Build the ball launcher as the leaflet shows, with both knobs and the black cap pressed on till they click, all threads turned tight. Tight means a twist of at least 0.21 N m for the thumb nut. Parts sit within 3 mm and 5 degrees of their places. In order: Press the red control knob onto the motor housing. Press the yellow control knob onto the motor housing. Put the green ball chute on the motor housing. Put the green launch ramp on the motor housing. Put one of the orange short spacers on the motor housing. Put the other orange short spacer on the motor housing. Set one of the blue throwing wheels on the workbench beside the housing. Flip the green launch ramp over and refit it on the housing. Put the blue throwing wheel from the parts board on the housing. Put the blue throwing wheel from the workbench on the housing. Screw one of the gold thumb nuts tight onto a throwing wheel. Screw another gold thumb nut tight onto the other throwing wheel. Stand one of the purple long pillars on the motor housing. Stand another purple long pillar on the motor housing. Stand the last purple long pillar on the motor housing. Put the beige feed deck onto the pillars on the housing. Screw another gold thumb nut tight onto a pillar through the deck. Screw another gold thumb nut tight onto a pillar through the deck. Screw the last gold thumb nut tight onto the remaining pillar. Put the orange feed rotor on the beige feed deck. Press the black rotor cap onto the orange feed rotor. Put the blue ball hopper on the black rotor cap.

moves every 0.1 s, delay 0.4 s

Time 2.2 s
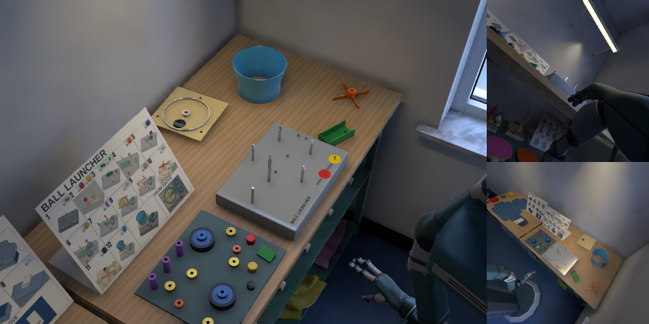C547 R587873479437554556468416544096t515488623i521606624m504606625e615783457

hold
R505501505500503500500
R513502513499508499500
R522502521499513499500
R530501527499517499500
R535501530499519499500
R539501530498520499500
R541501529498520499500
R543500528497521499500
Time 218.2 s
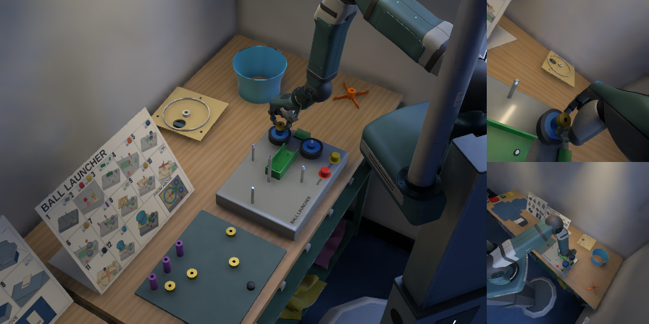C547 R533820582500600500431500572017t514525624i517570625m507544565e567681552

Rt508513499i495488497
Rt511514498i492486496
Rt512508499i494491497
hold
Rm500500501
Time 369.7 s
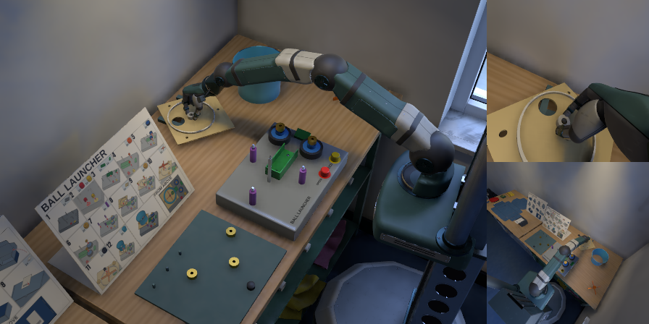C547 R462843618483597485433500574010t514529625i515563626m507545562e561756566

R501501500497507507500t503511497i502489496
R501501501498504504500t503513497i502487496
Rt503511497i502489497
Rt502509498i501491498
hold
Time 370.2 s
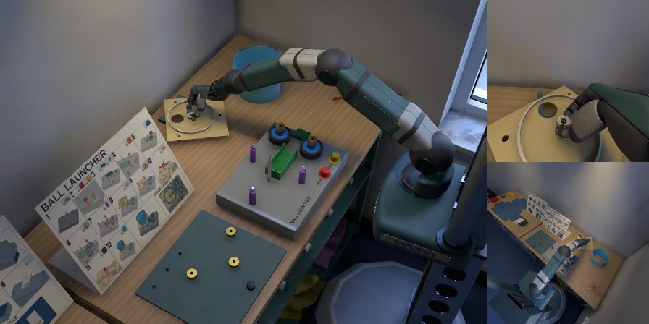C547 R462843618460589479454500589010t515529625i515563626m507545562e563752566

Ri501491497
hold
R500501500
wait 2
Rt501504499i501495499
Rt500499500i500499500
Rt500498500i500502500
Rt500496500i500504500
Rt500490500i500510500m500500502
Rt500490500m500498507
Rt500491500m500498508
Rt500494499i500503499m500499507
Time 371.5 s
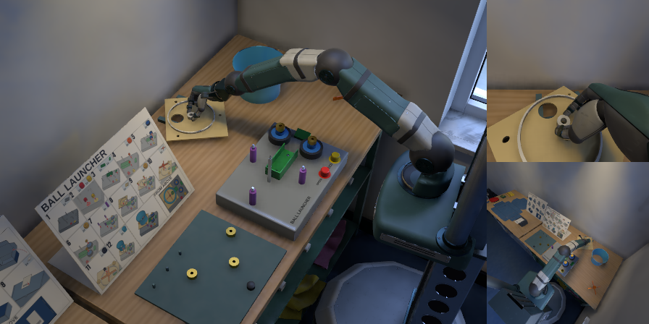C547 R462843618457588479456500590012t515528624i515565626m507545562e564752566

Rm500500505
Rt499498500
R500497501t500503500i500498500m500500502
R500492500t500511499i501491499m500500499
R500487500t501520497i502483497m500500497
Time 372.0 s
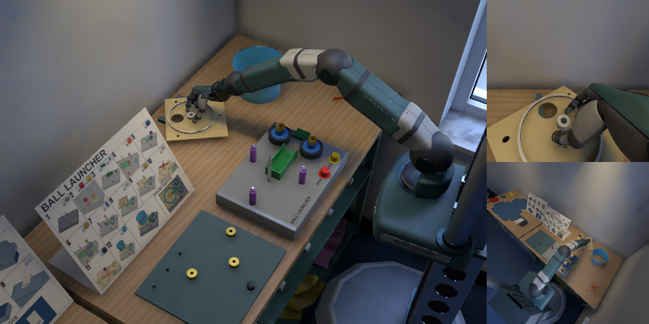C547 R462843618457588479456500590027t516517624i515574625m507543571e564752566

R500486500t501522495i502480495
R500489500t500494502i499508502m500500502
R500494500t499487503m500500502
Ri498515503m500500502
Rm500500502
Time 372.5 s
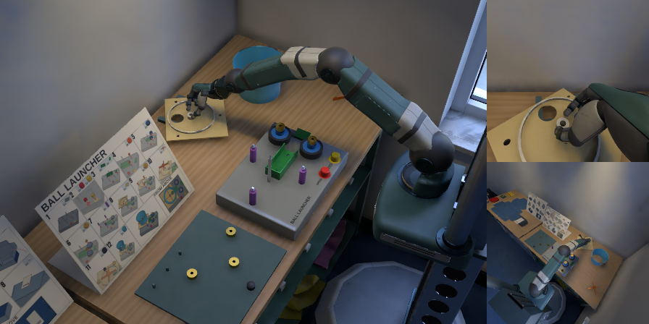C547 R462840618457588479456500590008t516530622i517562623m507543571e564750565

Rt500498500
hold
R500499500501498499500t500495500i500504500
R499498500503496498500
R499497500506493497500
R499498499509490496500
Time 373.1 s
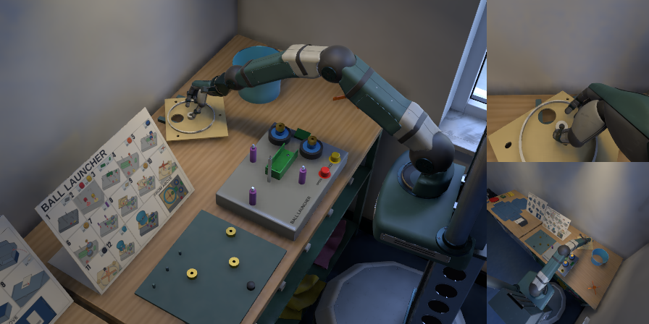C547 R462838618457588479456500590022t515521624i515573625m507543574e565749565

R499498499511487494500i500501500
R498498498513485493500
R498498498514484493500
R499499498515484493500
R499499498515484493500
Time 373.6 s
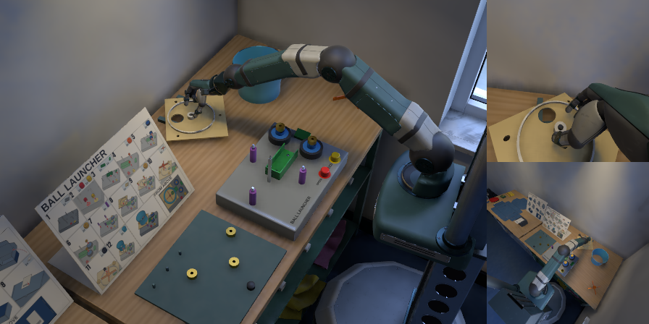C547 R462837618464592484446494584029t515516624i515577625m507543575e565749565

R499499498515484493500
R499499498514484493500
R499499497515484493500
R498499497515484493500
R499499497515484493500
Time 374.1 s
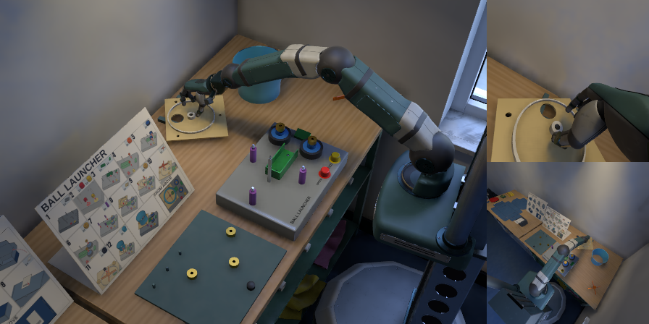C547 R462837618479598500423483562029t515516624i515578625m507543575e564749564

R499499498515484493500
R499499498515484493500
R500500497515484493500
R500500497515484493500
R500500498515485493500
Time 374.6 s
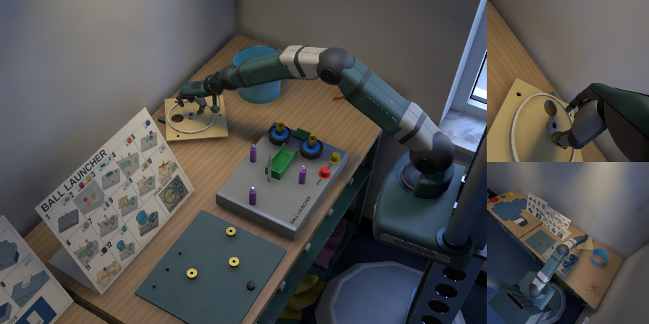C547 R462836618488597522407482533029t515516624i515578625m507543575e564748563

R500500498515485493500
R500500498514485493500
R500500497513487494500
R500500498511490496500
R500499499508493497500
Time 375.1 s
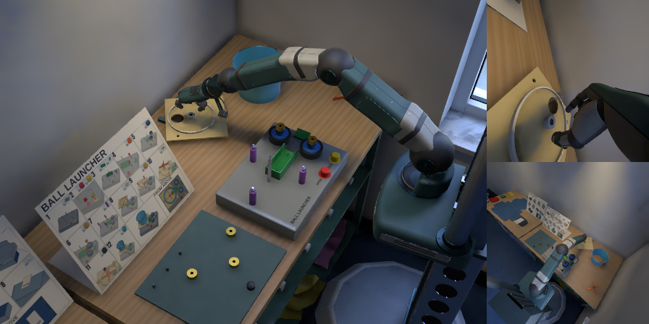C547 R462836618491589544401489502029t515516624i515578625m507543575e563748561

R500500500504496498500
R500503500
R500505500
R500504500500500500500
hold
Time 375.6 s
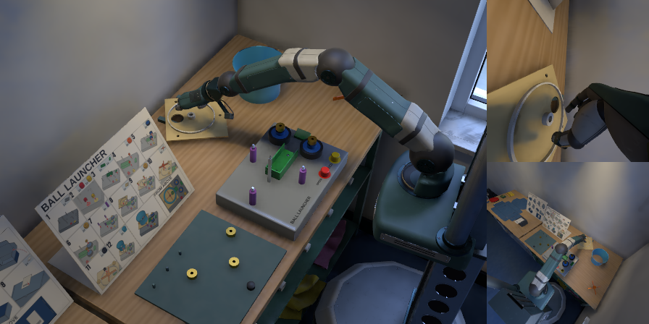C547 R461835617488580559402499481029t515516624i515578625m507543575e563747560

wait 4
R500499500
hold
hold
hold
R501506499t500505500i500495500
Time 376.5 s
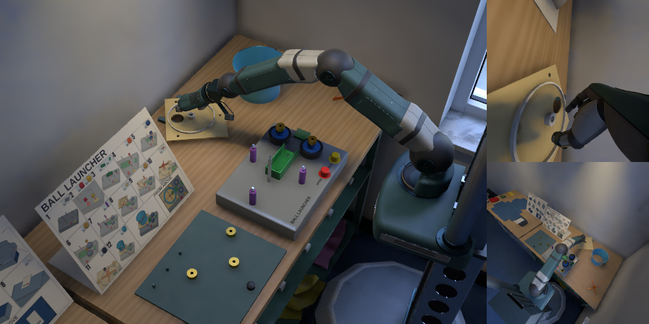C547 R461837617488580559402500481029t515516624i515578625m507543575e563748560

R501512499
R501515499t500505500i500495500
R500513500t500504500i500495500
R500510500t500504500i500495500
R500506500t500504500i500494500
R500502500t500504500i500494500
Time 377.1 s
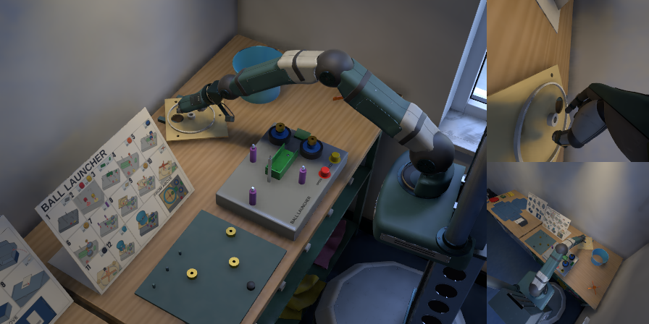C547 R462839617488580559402500481025t515519624i515574625m507543575e562748560

Rt500504500i500494500
R500500500t500504500i500494500
Rt500505500i500499500
Rt500504499i501494498m500500499
R500500501500500499500t501511497i502488496m500500497
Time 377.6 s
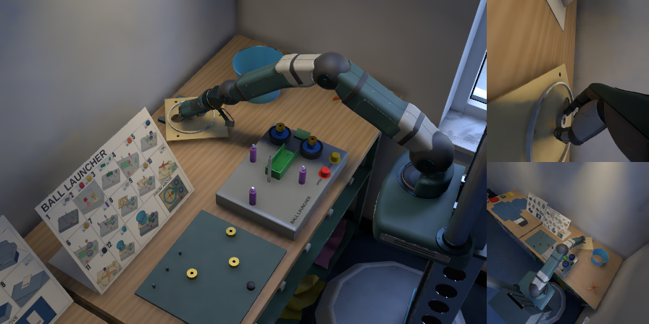C547 R462843617488580559402500481015t515525624i515567626m507543575e561751561

R500500501497502499500t501517495i503481494
R500499501493505499500t502518495i503482494m500500497
R499498502489509499500t502519494i503482494m500500497
R499498502486511498500m500500497
R499498503484514499500m500500497
R499498503483517500500m500500497
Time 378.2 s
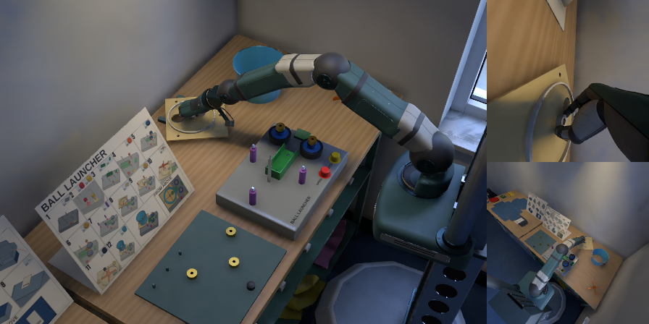C547 R462843617489581558402500482010t515528624i515563625m507543572e561751561

R499498503483519501500
R499499503483519502500m500500497
R499499503484520503500
R500499503485520504500m500500497
R501499503486520505500
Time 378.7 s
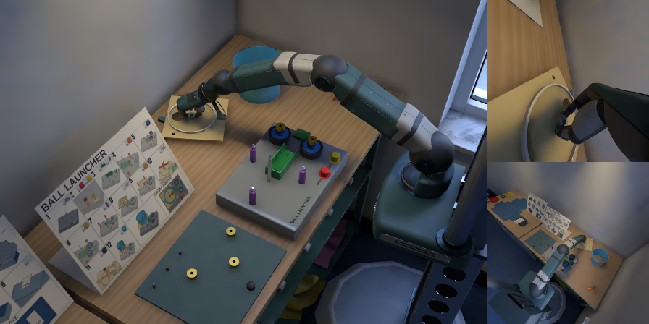C547 R462843617501593537400500503010t515528624i516563625m507543568e560755563

R501499503486521506500t502515496i502484495m500501498
R501500503487521507500t502510497i501490497
R502500503487521508500t502508498i501492498m500501499
R503500502488520508500
R503500502488520509500t501508498
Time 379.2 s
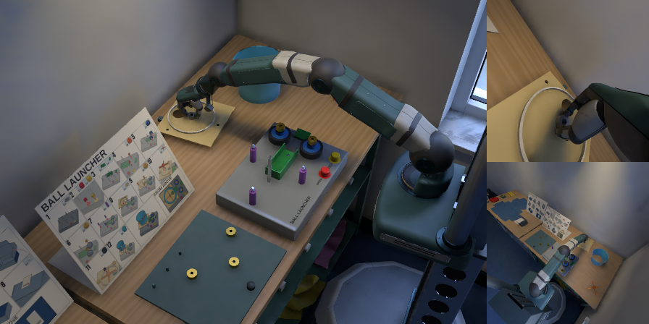C547 R461843618503600509407500538010t515528624i516563625m507543564e560758565

R503500502489520511500
R503501502489520513500
R503501501490519514500
R504501501490518514500
R504501501492515513500
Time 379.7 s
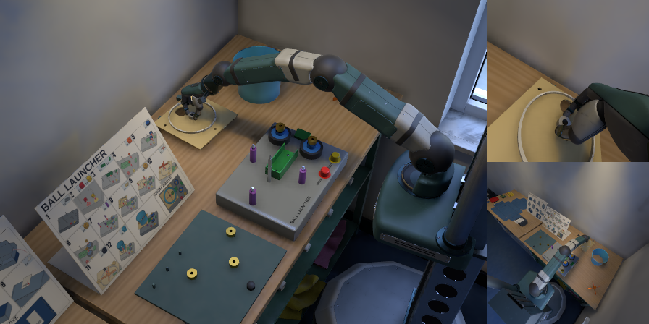C547 R462843618489599488427500568010t515528624i516563625m507545563e561757566

R503501501493513512500t503509498i501490497
R502501500495509510500t503507499i501492498
R501501500497506507500
Rt503508498
Rt502510497i501490497
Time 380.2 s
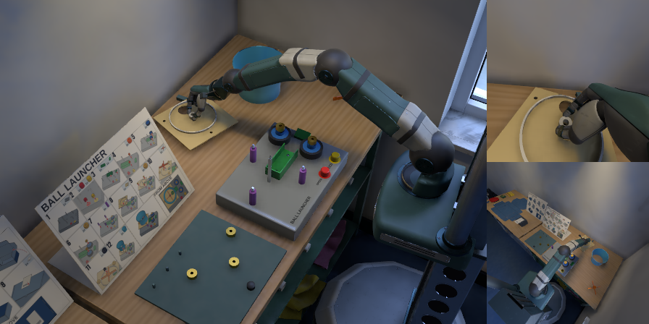C547 R462843618461590479453500588010t514529624i516562625m507545563e564752566

Rt502508498i501492498
Rt502510498i501490497
Rt502508498i501492497
Rt500503499i500497499
Rt500499500i500501500
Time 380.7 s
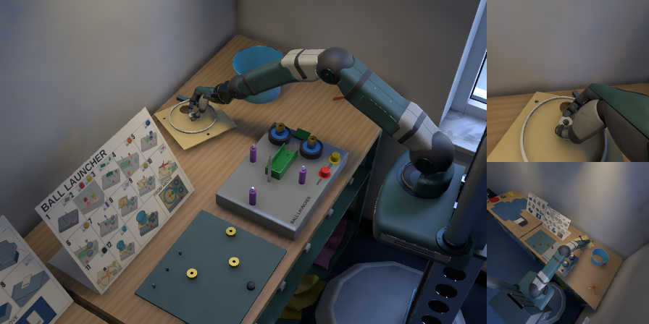C547 R462843618450584479462500592009t515529624i516562625m507545562e564751566

Rt500497500i500503500
Rt500495500i500505500
Rt500490500i500511500m500499505
Rt500494500m500499506
Ri500505500m499500506
R500499500m499500506
R500494500m500500506
R501489500m500500504
R501486500m500500502
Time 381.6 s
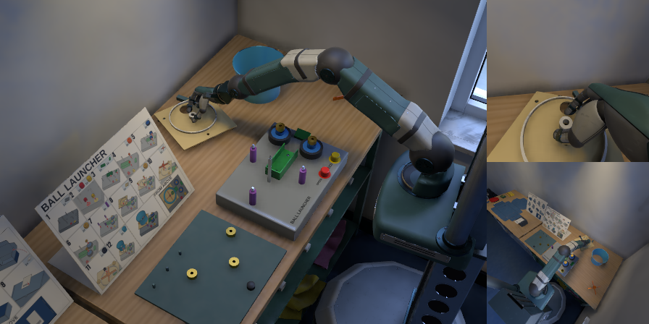C547 R462843618450584479462500592023t515520624i515572625m507544566e564751566

R500488500
R500492500
hold
hold
hold
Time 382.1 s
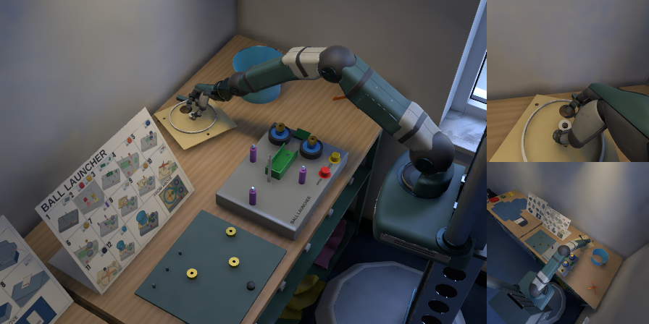C547 R462840618450584479462500592024t515520624i515573625m506544574e565748565

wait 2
R499498500502498499500t501496500i500504500
R499497500505495497500
R499497499509491495500t500497500
R499498499511488494500
R498498498514486493500
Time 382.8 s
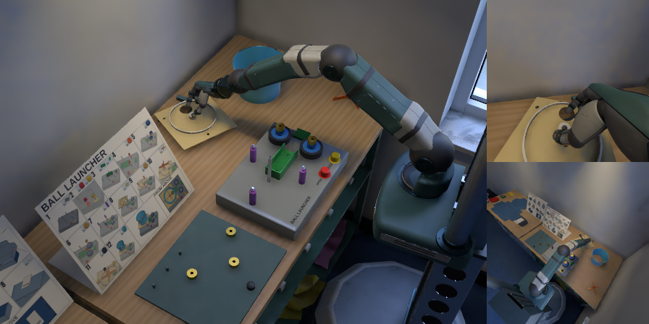C547 R462838618450584479462500592024t515520624i515573625m506543574e566747565

R498498498515484492500
R498498498516483491500
R499498498517483491500
R499499498517483492500
R498498498517483492500
